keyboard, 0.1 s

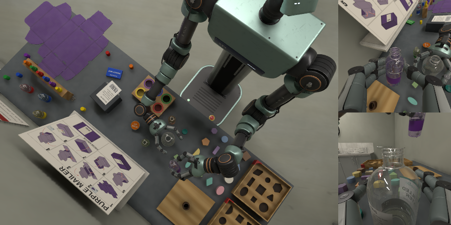R 22 1201 43, 65 1 -76, -75 -3 -65, 88, tips 0 -53 145, 12 52 147, -12 52 147. L 32 1048 -54, -81 58 -4, 20 35 91, 30, tips 0 24 144, 12 -24 146, -12 -24 146. Base. Camera 1303, 0 99 17, 100 0 0

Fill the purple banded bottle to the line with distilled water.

R> a8 r5 w8 L> x15
